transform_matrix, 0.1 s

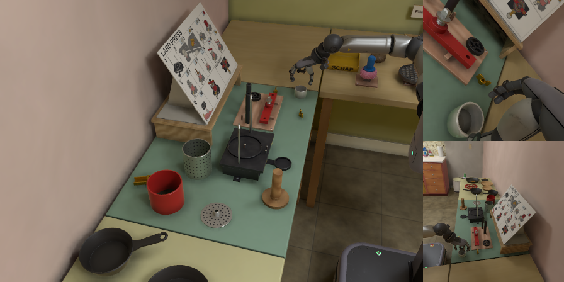R 491 -433 70, 0 0 -100, 98 -18 0, 59, tips 13 4 104, 20 75 106, 5 75 105, -9 34 55. Base. Camera 388 984 943, 26 -72 -65, -95 -30 -5
matrix: 0.177 0.984 0.000 0.491 0.984 -0.177 -0.003 -0.433 -0.003 0.000 -1.000 0.070; gripper: 0.059; thumb: 0.013 0.004 0.104; index: 0.020 0.075 0.106; middle: 0.005 0.075 0.105; ring: -0.009 0.034 0.055
base: 0.000 0.000 0.000

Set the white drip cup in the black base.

matrix: 0.177 0.984 0.000 0.491 0.984 -0.177 -0.002 -0.431 -0.002 0.000 -1.000 0.059
